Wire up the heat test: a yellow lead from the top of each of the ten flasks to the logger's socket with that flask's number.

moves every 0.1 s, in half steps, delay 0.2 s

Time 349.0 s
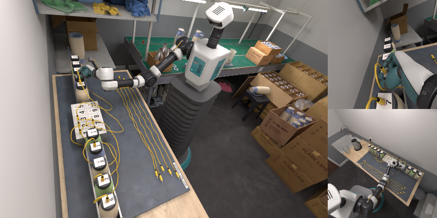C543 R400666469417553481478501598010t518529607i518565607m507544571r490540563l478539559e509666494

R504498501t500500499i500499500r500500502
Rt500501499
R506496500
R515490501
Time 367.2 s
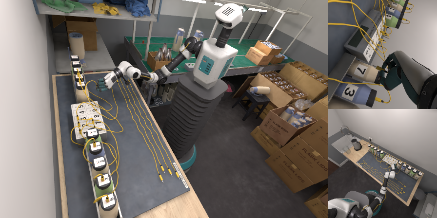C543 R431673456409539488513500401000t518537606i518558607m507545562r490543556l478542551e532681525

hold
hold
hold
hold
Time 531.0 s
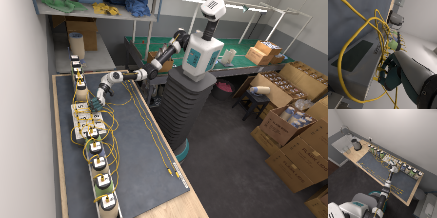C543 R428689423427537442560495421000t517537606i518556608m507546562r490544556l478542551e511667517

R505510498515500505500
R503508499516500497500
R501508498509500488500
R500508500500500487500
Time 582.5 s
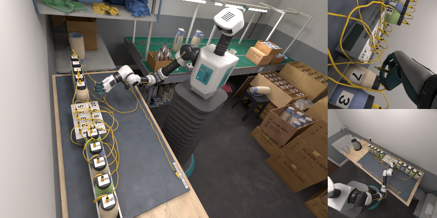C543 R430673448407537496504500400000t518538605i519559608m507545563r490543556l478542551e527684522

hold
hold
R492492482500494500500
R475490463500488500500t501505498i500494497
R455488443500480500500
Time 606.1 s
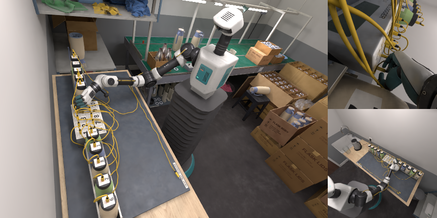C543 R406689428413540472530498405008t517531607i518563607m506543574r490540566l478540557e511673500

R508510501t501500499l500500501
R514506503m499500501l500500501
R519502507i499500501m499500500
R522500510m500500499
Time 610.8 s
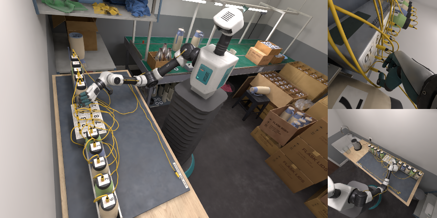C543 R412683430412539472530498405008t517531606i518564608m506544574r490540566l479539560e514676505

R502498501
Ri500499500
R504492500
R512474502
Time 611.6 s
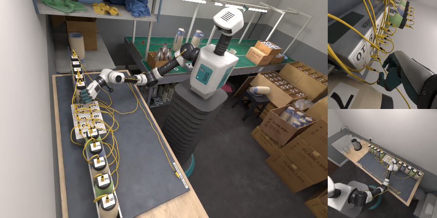C543 R414677431412539472530498405006t517532606i518562608m506543574r490540566l479539560e514676507

R508476501
hold
hold
hold
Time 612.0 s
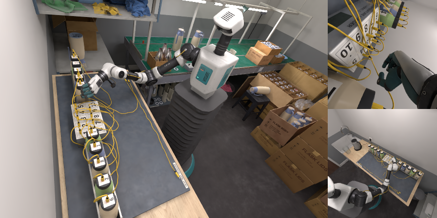C543 R416669431412539472530498404006t517532606i518562608m506543575r490540566l479539560e512675508

hold
R498520499
R493544497
R487556495
R481554493
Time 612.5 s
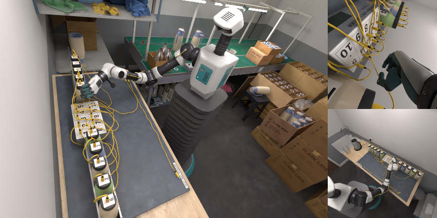C543 R416669431412539472530498405006t517532606i518562608m506543575r490540566l479539560e513675508

R478540490
R477526487
R477512487
R481506489
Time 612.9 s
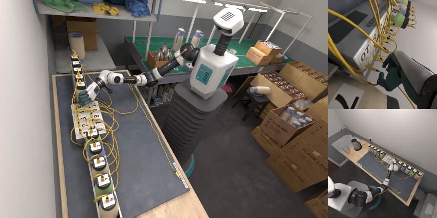C543 R412681430412539472530498405006t517532606i518562608m506543575r490540566l479539560e513675505

R486500491
R492498493
R497498497
hold
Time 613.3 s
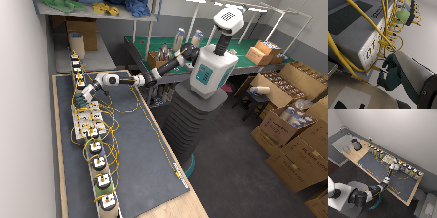C543 R407685428412539472530498405006t517532606i518562608m506543575r490540566l479539560e511673500

hold
hold
hold
Rt500502500i500498500
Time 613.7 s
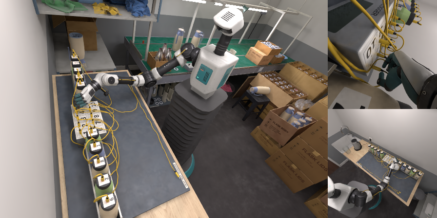C543 R406685427412539472530498405006t517532606i518562608m506543575r490540566l479539560e510672499

Rt500505500i501495500
hold
Ri501495500
Rt500497500i500495500
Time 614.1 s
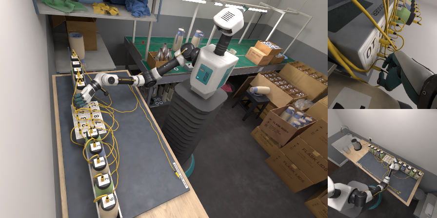C543 R406685427412539472530498405004t517533606i518561608m506543575r490540566l479539560e510672499

Ri500495500
Ri500495500
Rt500500499i500499499
Rt501509496i502493495m500500498r500501498l500500498
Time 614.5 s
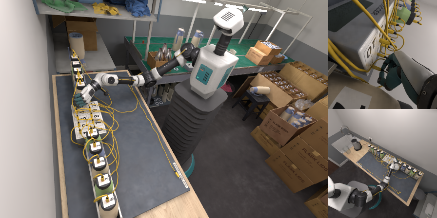C543 R406685427412539472530498405000t517534606i519555608m506543575r490540566l479539560e510672499

R502496501t502517492i503487491m500500497r500500497l501500497
Rt501514494i502488493m500500497
Rt501512494m500500497r500500497l501501497
Rt501512494i502488493m500500497r500500497
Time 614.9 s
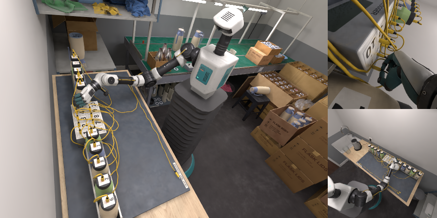C543 R406685427412539472530498405000t518536605i520553607m506544573r490540565l479539558e510672499

Ri502487492m500500497r500500497l500500498
Rt501513493m500500497r500500497l500500498
Ri503486491m500500497l500500498
Rt502515491i503485490m500500497r500501497l500501498
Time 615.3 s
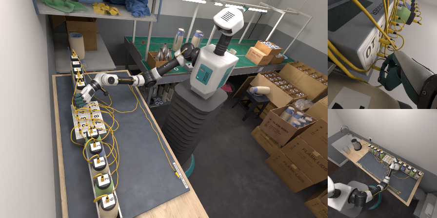C543 R406685427412539472530498405000t518537605i520553607m507544570r490540562l479540555e510672499

Rt502517490i503483488m500500497l500501498
Rt502516491i503485490m500500497r500501498
R504494501t503518489i504482487m500501498l500501499
Rt503521486i504480484m500501498r499501499l500501499
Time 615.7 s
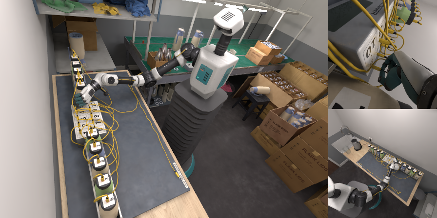C543 R406685427412539472530498405000t518537605i519552607m507544566r490541558l479540552e510672499

R502492501t503522485i505479483r499501499
R503490499t502518489i504482487m500501498r499501498l500501499
R503486499t502514492i503486491m500501498r500501498l500501498
Rm500501499r500501499l500501499
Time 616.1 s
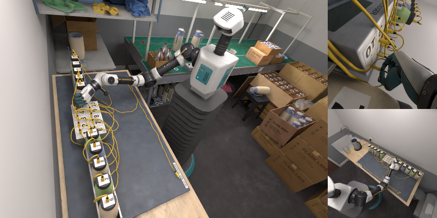C543 R406685427412539472530498405000t518538605i519552607m507545563r490542557l478542551e510672499

R504484500t502516490i504484489
R504484501t502519488i504482486m500500501r500501500l500499501
Rt502521486i505480484
Rt503523484i506478482
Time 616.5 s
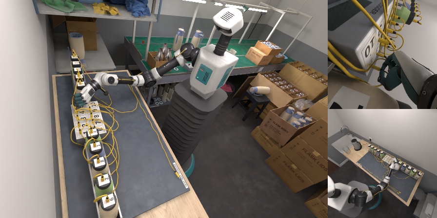C543 R406684427412540472530498405000t518538606i519552608m507546561r490543555l478543550e510672499

Ri505478482l501500500
Rt502519488i504481486
Rt501515491i503485490m500500499r500501499l500501499
Rt501511494i502488493
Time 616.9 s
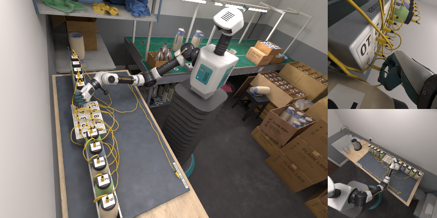C543 R406682427412539472530498404000t518538606i519552607m507546562r490543555l478542551e510672499

R504498500
Rm500500501l501500501
Ri502488492r500499501l501499501
R504494501
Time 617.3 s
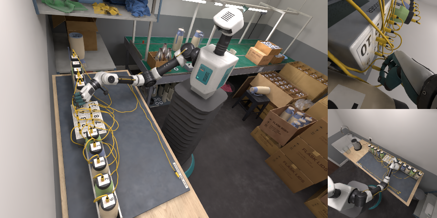C543 R406683427412539472530498405000t518537606i520552608m507546561r490544555l477543550e510672499

R504492501
R502490501
R503490499
hold
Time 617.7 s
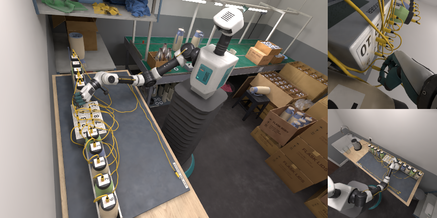C543 R406682427412539472530498405000t518537606i519552608m507546562r490543556l478542551e510672499

R504494500
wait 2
R506494500
R511494500
R519494501
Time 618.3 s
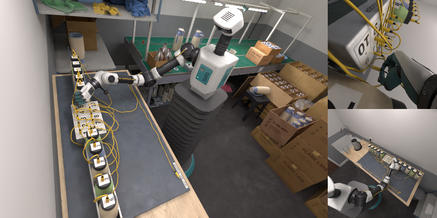C543 R406682427412539472530498405000t518537606i519552608m507546562r490543556l478542551e510672499

R526496499
R530494499
R533496497
R532496499
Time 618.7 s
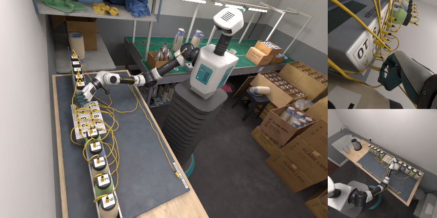C543 R409681427412539472530498405000t518537606i519552608m507546562r490543556l478542551e511673501

R525496501
R507496503
R487494501
R472492500
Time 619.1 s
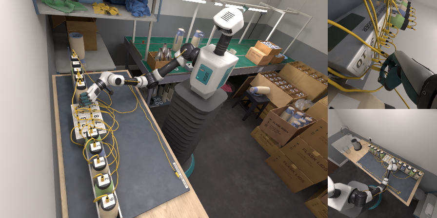C543 R414681427412539472530498405000t517537606i519552608m507546562r490543556l478542551e515677503

R466494500
R468496499
R478496500
R491496501
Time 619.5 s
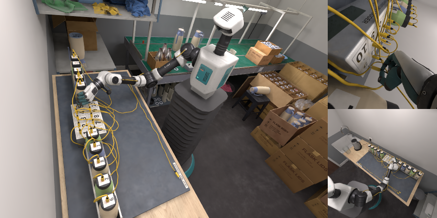C543 R409681427412539472530498405000t517537606i519552608m507546562r490543556l478542551e512674501

hold
hold
hold
hold
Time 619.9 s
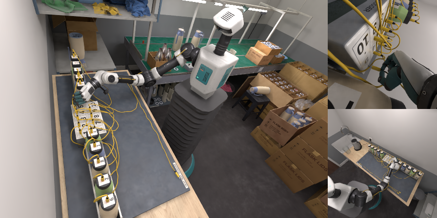C543 R406681427412539472530498405000t518537606i519552608m507546562r490543556l478542551e510671499

hold
hold
R499498497500504500500
R493498495500508500500
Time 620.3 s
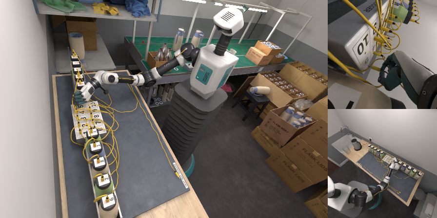C543 R406681427412539472530498405000t518537606i519552608m507546562r490543556l478542551e510671499

R488498493500512500500
R484496492500514500500
R482496491499514502500
R482496491501514503500
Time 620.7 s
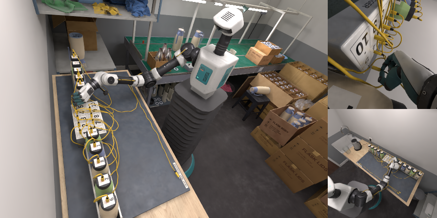C543 R404682426411540476525498403000t518537606i519552608m507546562r490543556l478542551e510671496

R484494492502512501500
R489494494500506500500
R502494501500500500500
R517494506500494500500
